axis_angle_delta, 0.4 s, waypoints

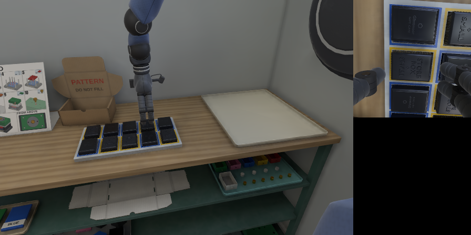R 285 -864 79, 0 0 -100, 4 100 0, 80, tips 0 -52 176, 15 51 178, -15 51 178. Base. Camera 337 -80 498, -20 -85 -49, -97 24 -2

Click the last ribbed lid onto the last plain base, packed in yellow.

position: -1.3 4.0 8.0; rotation: 0.89 -0.45 -0.10 0.1; gripper: 8.0; thumb: 0.0 0.0 0.0; index: 0.0 0.0 0.0; middle: 0.0 0.0 0.0
base: 0.0 0.0 0.0
